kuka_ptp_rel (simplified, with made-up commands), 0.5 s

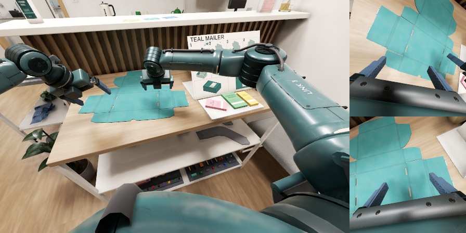R joints 94 22 -98 77 62 -73 73, 651 -118 906, 56 -11 -82, -20 -98 0, 110. L joints 85 40 -77 88 79 -70 48, 604 147 938, 43 -29 -86, -7 -96 29, 110. Torso joints 304. Base. Head -18 44. Camera 107 -25 1236, 68 -22 -70, -31 -95 0

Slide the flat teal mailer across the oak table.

R: PTP_REL {A1 -0.13, A2 -0.03, A3 -0.07, A4 -0.03, A5 -0.11, A6 0.11, A7 0.08}
L: PTP_REL {A1 8.60, A2 -8.00, A3 -10.29, A4 -2.01, A5 -7.60, A6 0.90, A7 -0.68}
SET_torso({t1 1.4})
